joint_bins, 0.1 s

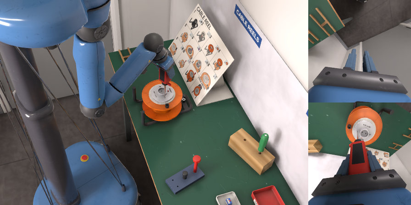R joints 0 -13 138 3 -105 -9, 393 -201 282, 35 6 -94, -18 98 -1, 46. L joints 33 -5 118 0 -104 -1, 370 402 207, 13 8 -99, -53 85 0, 24. Torso joints 837. Base. Camera -368 -1112 1496, 39 51 -77, 80 -61 0

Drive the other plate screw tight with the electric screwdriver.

129 127 128 128 128 127 99 128 128 128 128 128 128 65 128 128 128 128
